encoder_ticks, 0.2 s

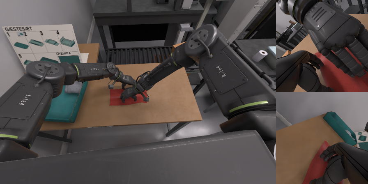R joints 88 9 -146 87 30 7 54, 432 8 825, 0 1 -100, 5 100 1, 56, tips 13 5 105, 18 74 105, 4 74 105, -11 74 102, -23 75 92. L joints 74 12 -122 58 -33 34 96, 521 2 826, 0 -2 -100, 5 100 -2, 56, tips 12 -4 105, 17 -73 106, 3 -74 105, -11 -74 102, -23 -75 92. Torso joints 818. Base. Head -7 60. Camera 121 -8 1471, 49 -6 -87, -12 -99 0
3050,2154,390,3035,2387,2123,2660,56,13,5,105,18,74,105,4,74,105,-11,74,102,-23,75,92,2893,2190,657,2706,1669,2433,3141,56,12,-4,105,17,-73,106,3,-74,105,-11,-74,102,-23,-75,92,818,0,0,2048,1970,2732

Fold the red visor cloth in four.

3035,2121,380,2990,2390,2145,2670,56,13,5,105,17,74,105,4,73,105,-11,74,102,-23,76,92,2877,2198,663,2688,1669,2439,3127,57,13,-4,104,17,-73,106,3,-74,105,-11,-74,102,-23,-76,91,818,0,0,2048,1970,2732
